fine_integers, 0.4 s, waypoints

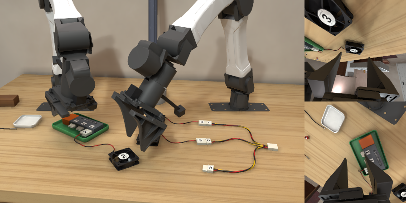R 240 -257 874, -17 -22 -96, -67 74 -5, 51. L 367 -37 853, 30 -53 -80, 87 49 0, 75. Camera 1000 4 1240, -91 -1 -41, -1 100 0
24034,-25725,87353,10244,-27021,2148,5079,36689,-3654,85344,12797,21993,-4295,7451

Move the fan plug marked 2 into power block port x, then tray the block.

24023,-25731,87346,10243,-27017,2148,5079,37408,-5498,81685,12569,22113,-4284,7452
